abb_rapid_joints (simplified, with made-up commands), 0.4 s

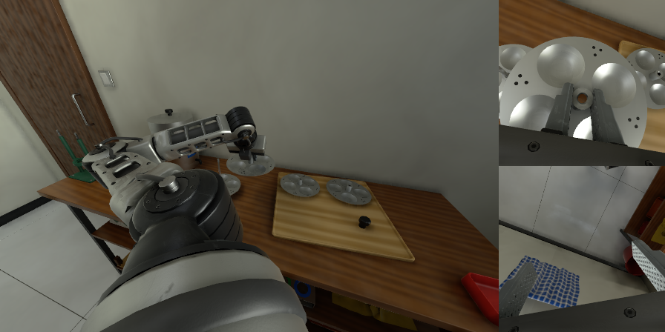R joints 4 144 22 79 -36 115 -168, 304 -353 514, 0 0 -100, 0 100 0, 110. L joints 104 127 -91 132 -125 85 63, 237 586 208, 32 56 -77, 87 -49 0, 21. Torso joints 408. Base. Head 72 31. Camera 68 86 485, 27 82 -51, 95 -31 0
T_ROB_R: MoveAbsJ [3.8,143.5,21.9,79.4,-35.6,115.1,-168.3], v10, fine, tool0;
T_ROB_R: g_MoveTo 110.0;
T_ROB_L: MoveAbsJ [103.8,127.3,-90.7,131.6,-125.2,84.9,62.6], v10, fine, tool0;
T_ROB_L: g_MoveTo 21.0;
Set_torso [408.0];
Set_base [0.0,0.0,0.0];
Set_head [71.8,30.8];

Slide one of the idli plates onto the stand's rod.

T_ROB_L: MoveAbsJ [103.1,133.4,-87.8,122.5,-126.9,85.4,60.2], v300, fine, tool0;
T_ROB_L: g_MoveTo 0.0;
Set_head [71.7,30.8];
